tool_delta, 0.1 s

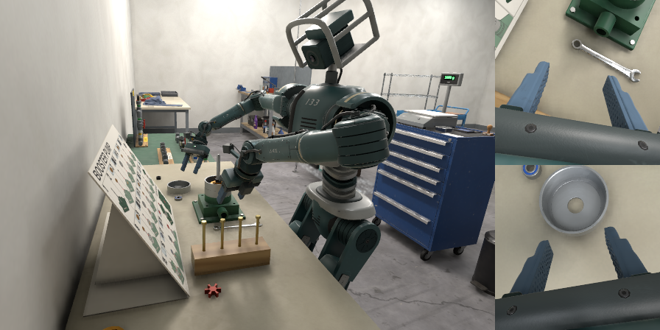R -245 446 1352, -27 81 -52, -89 0 47, 60. L -35 368 871, -31 81 49, 84 0 54, 62. Base. Camera 523, 1 29 96, 100 -4 0

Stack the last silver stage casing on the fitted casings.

R508500514500500500537 L500500500 B500500500
